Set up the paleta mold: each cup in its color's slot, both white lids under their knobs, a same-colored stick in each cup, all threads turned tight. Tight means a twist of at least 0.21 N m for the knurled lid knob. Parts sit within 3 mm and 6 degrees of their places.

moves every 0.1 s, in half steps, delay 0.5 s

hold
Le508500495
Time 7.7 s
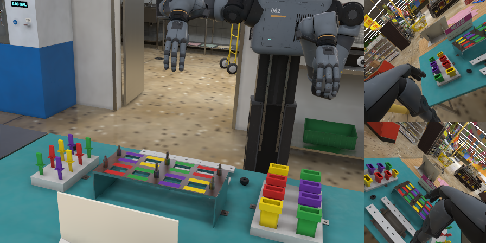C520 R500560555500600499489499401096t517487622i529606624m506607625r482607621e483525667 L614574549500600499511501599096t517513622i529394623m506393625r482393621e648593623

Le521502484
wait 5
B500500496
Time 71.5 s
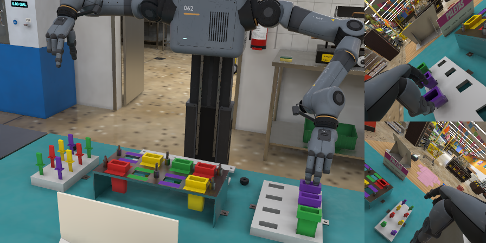C520 R407560549500600500477500403071t517487622i529605624m506544575r487540567e404525663 L597622486500600498531501595046t517484624i526422624m506422624r487460567e645536581

L500528500
L499530498t500497500i500502500m500502500
L500526500t500495500i500505500m500504500
L500518500t500495500m500504500
L503510500t500496500i500504500m500504500
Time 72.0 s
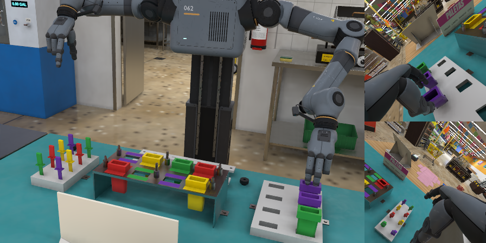C520 R407560549500600499477500403071t517487622i529605624m506544575r487540567e404525663 L597624487500600499530501595046t517484624i526422624m506422624r487460567e645537581

Lt500496500i500504500m500504500
L500500500t500496500i500504500m500504500
Lt500496500i500504500m500504500
Lt500501500i500504500m500504500
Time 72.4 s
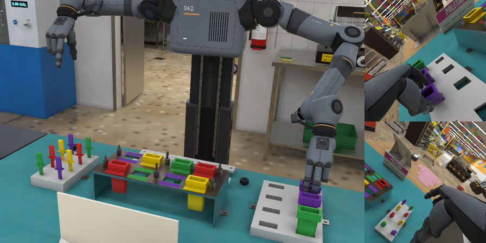C520 R407560549500600500477500403071t517487622i529605624m506544575r487540567e404525663 L597629486500600500530500595037t517479624i526427624m506426624r487460567e644541581

Lt500499500i500499500m500499500
Lt501492498i500502499m500501499r500500499
Lt501485497i500504499m500504499r500500497
L500498500t501484496i499507498m500507498
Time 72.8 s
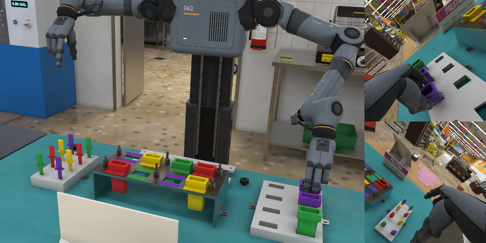C520 R407560549500600499477500403071t517487622i529605624m506544575r487540567e404525663 L597630486500600500530500595030t517477624i526430625m506430624r487460567e644542581

L500484500r500500497
L500468500i499509498m500508497r500500497
L498448501t502486497r500500497
L491432502r500500497
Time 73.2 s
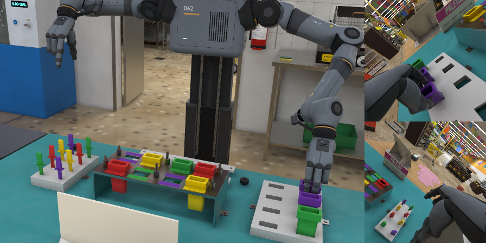C520 R407560549500600500477500403071t517487622i529605624m506544575r487540567e404525663 L597630486500600500530500595028t517474623i526430624m506430624r487460565e644542581

L469422507
L443422513m500507498r500499497
L420434516e498478488
L407448519500502500500e492500481
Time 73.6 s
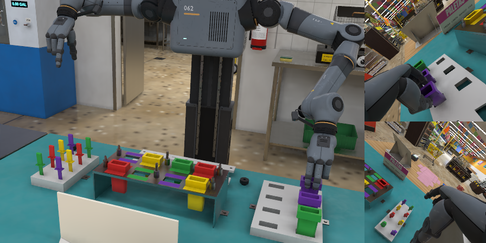C520 R407560549500600500477500403071t517487622i529605624m506544575r487540567e404525663 L597623486500600500530500595027t516474623i526431624m506431624r487460561e645537581

L400460520i499507498r500499499
L397466520
L397474522
L395478524
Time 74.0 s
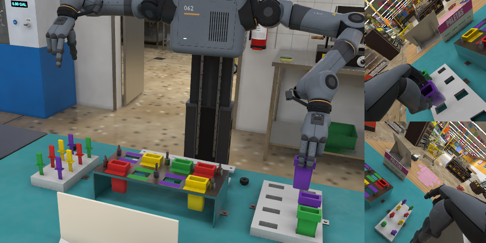C520 R407560549500600500477500403071t517487622i529605624m506544575r487540567e404525663 L583606489500600499530501595027t517475623i525431624m506431624r487459558e646529580

L394480522498502501500
L393480521
L393482523
L394482522e434544448
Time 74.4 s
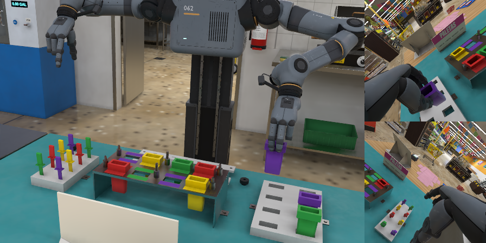C520 R407560549500600500477500403071t517487622i529605624m506544575r487540567e404525663 L561600494500600499531501595027t517475623i526431624m506431624r487458557e642537574

L394482522e427536446
L394482522e421532448
L395482524e415528453
L394480522498500501500e412522456
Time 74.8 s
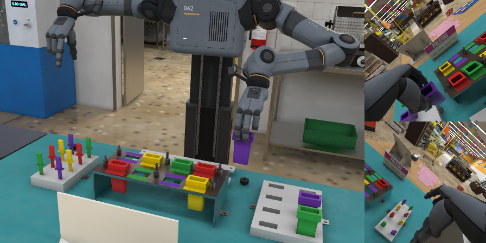C520 R407560549500600500477500403071t517487622i529605624m506544575r487540567e404525663 L539595499500600499531501595027t517475623i526431624m506431624r487458557e631549564

L394480522e407516460
L394482522498502501500e404510465
L394482522e402502469
L395484524
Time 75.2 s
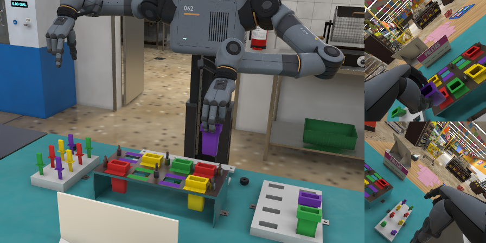C520 R407560549500600500477500403071t517487622i529605624m506544575r487540567e404525663 L519592503500600499531501595027t517475623i526431624m506431624r487458557e614556553

L398488524
L400494523
L406510520
L416524517
